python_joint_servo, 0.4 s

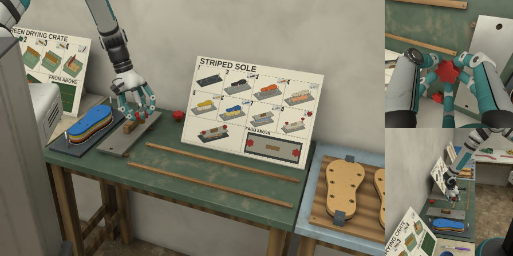R joints 18 51 100 -32 40 -12, 510 -240 120, -22 -29 -93, 90 31 -31, 39, tips 0 -32 146, 25 -7 147, 14 21 146, -16 21 146, -29 -9 147. Torso joints 832. Base. Camera -644 -378 767, 85 -3 -52, -2 -100 1
arm.servo_j([0.320, 0.892, 1.745, -0.562, 0.704, -0.216])
arm.gripper.move(0.039)
arm.move_thumb(0.000, -0.032, 0.146)
arm.move_index(0.025, -0.007, 0.147)
arm.move_middle(0.014, 0.021, 0.146)
arm.move_ring(-0.016, 0.021, 0.146)
arm.move_little(-0.029, -0.009, 0.147)
torso.move(0.832)
base.move(0.000, 0.000, 0.000)

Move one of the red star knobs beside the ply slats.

arm.servo_j([0.413, 0.955, 1.834, -0.722, 0.576, -0.085])
arm.gripper.move(0.025)
arm.move_thumb(0.000, -0.024, 0.144)
arm.move_index(0.010, -0.002, 0.140)
arm.move_middle(0.008, 0.013, 0.142)
arm.move_ring(-0.009, 0.012, 0.141)
arm.move_little(-0.015, -0.005, 0.141)
